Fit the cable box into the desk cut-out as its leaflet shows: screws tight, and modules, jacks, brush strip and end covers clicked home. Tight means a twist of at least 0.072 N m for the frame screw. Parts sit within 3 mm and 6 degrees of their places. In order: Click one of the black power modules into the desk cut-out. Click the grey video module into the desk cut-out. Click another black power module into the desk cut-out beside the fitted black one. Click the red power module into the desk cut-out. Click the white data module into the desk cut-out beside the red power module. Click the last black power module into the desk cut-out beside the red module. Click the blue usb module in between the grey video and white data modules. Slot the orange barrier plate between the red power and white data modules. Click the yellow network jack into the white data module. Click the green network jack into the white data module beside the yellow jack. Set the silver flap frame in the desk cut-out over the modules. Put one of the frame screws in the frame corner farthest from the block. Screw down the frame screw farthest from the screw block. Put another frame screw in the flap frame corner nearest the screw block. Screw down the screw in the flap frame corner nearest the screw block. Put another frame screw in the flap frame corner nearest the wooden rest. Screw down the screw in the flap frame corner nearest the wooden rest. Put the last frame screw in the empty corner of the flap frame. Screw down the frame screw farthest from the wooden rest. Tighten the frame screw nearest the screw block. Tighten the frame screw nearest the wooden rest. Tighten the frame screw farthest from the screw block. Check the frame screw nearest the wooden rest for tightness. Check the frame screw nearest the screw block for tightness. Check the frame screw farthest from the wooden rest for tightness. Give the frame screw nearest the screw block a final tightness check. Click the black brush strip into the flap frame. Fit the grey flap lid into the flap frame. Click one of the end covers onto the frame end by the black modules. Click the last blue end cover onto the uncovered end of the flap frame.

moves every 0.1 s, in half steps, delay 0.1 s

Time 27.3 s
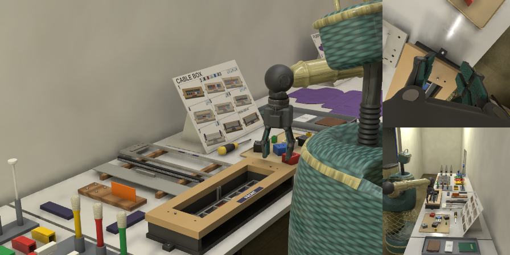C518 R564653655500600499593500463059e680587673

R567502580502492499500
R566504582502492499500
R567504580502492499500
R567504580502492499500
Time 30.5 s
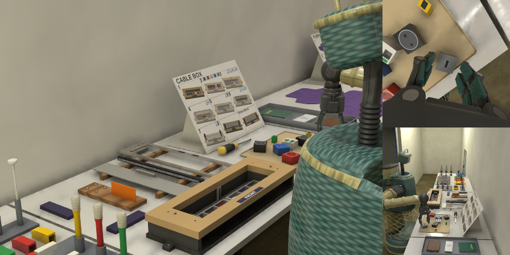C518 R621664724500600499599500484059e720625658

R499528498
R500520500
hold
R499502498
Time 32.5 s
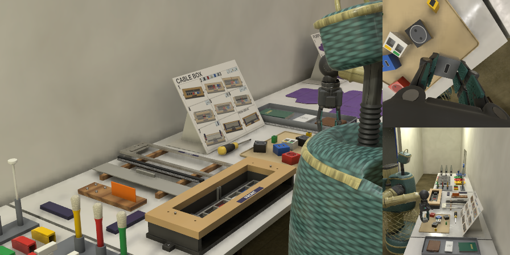C518 R617656719500600500598500481044e719622659

R432486422500512500500e481474512
R431490421498512501500
R428492420498512501500
R427490418498512501500
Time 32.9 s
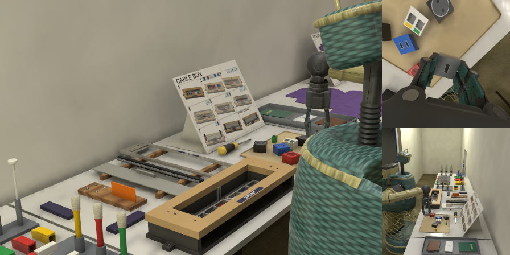C518 R600653700500600501596500471044e713615663

R427490418498514501500
R428490420498514501500
R428490420498512501500
R428490420500512500500
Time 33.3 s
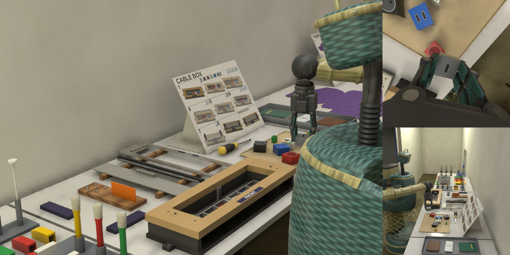C518 R584650682500600500592500461044e703604667

R428490420500512500500
R428490420498512501500
R429490422498512501500
R429490422499512503500e429450514
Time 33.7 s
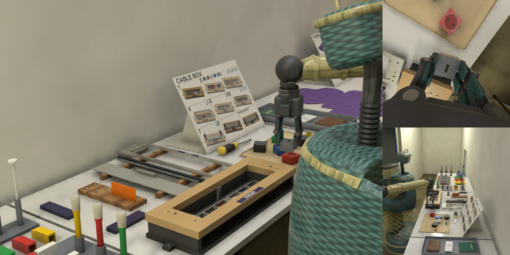C518 R569649664501600500588499453044e688591670

R428490420499514503500
R428492420498514501500
R430490423498512501500
R432492427498510501500
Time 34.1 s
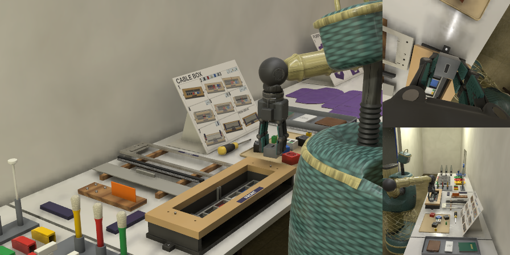C518 R555647649501600500584500445044e675581672

R443502439499510503500
R455514451499508503500
R469530465498506501500
R479546478
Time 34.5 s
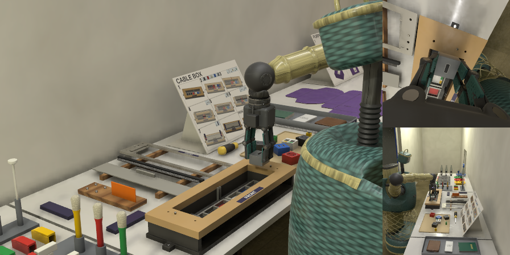C518 R544648636500600500580500440044e659571671

R489554490500502500500
R497552495
R501538497
R500524500
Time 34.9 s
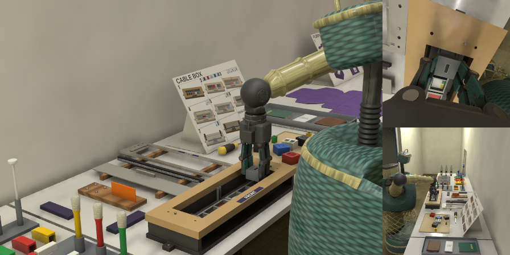C518 R542661634501600500579500439044e651573674

R500510500
hold
hold
hold
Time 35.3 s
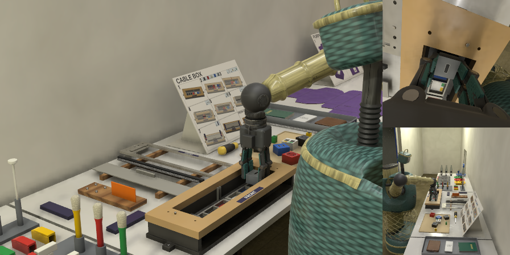C518 R542662634500600500579500439044e651573674

hold
hold
hold
R500504504
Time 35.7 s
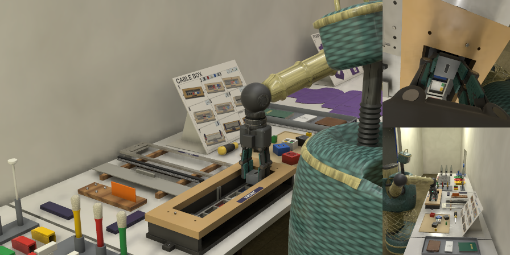C518 R542662634500600500579500439044e651573674

R503510508
R503512505
R501512502
R499512498
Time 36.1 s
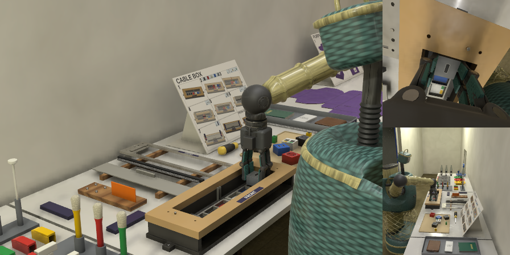C518 R543664635500600500579500439044e652575675

R499512498e497510507
R499510498
R499514498
R499518498
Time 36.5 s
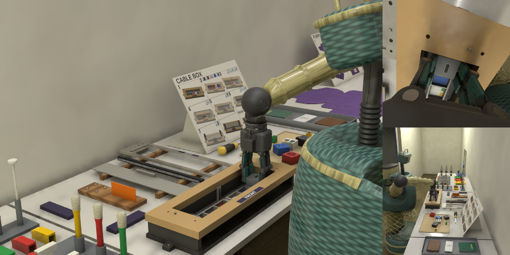C518 R543666635500600501579500439044e651576676

R499522498
R499526498
R499530498
R499536498
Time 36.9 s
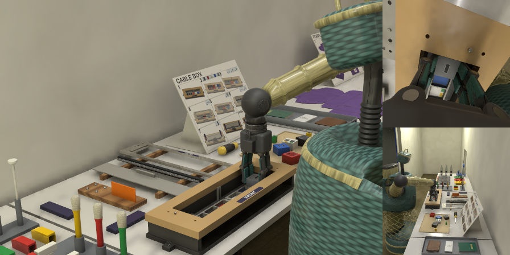C518 R543666635500600501579500439044e650576676

R499540498
R499536498
R499530498
R499516498
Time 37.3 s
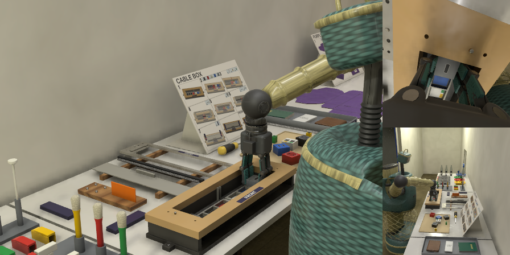C518 R543667635500600501579501439044e651576676

R499500498
R499498498
R499496498
hold
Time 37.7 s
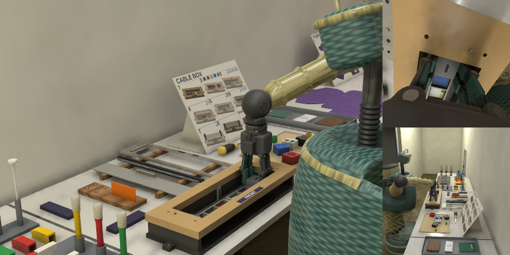C518 R543667635500600501579500439044e651576676

hold
R499496498500500500512
hold
R499494498
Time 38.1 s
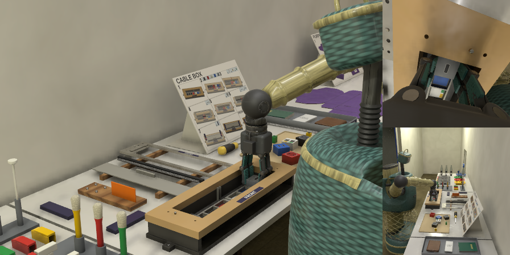C518 R543667635500600501579501439056e651576676

hold
hold
hold
hold
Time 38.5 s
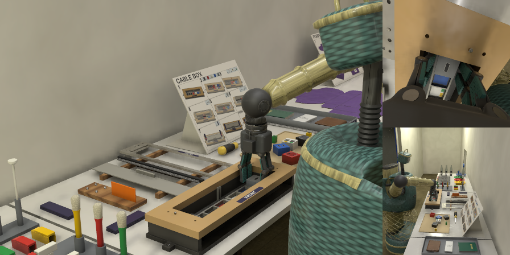C518 R543666635500600501579500439056e651576676

hold
hold
hold
R500502500
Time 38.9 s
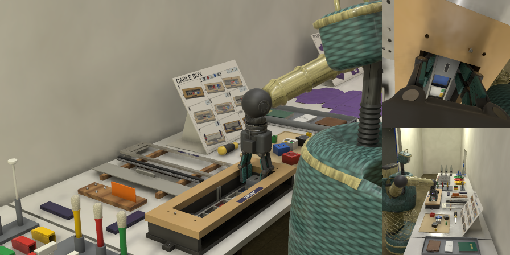C518 R543666635500600501579500439056e651576676

hold
hold
hold
R499476498
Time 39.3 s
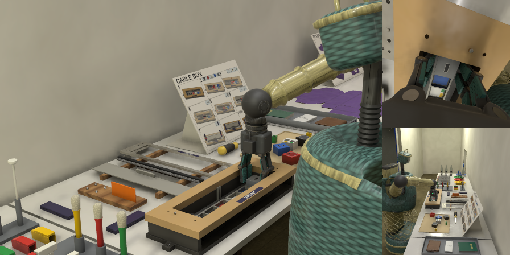C518 R543667635500600501579500439056e651576676

R500450500500502500500
R502432511500504500500
R504432526499508498500
R508452550499518498500
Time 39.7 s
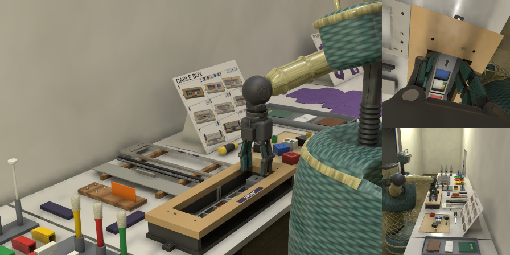C518 R543653638500600500577500436056e656572672

R511478574500528500500
R516496589500534500500
R518504595500536500500
R517508598502538499500
